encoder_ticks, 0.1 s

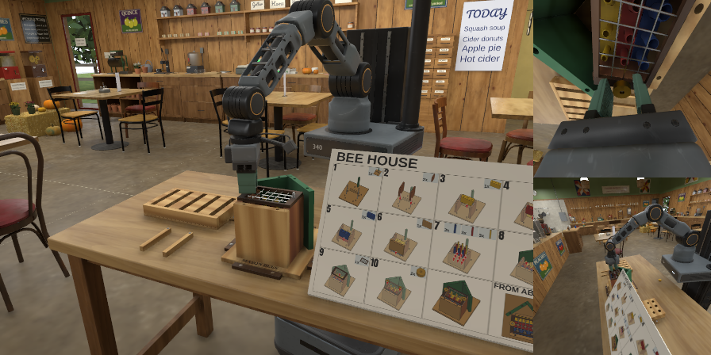R joints -2 50 78 0 53 -123, 611 24 171, 0 0 -100, 82 57 0, 33. Torso joints 578. Base. Camera 1210 562 468, -74 -59 -33, -62 78 -3
2021,2617,2930,2051,2646,652,33,578,0,0,2048

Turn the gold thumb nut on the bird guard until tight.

2021,2614,2936,2049,2638,341,16,578,0,0,2048
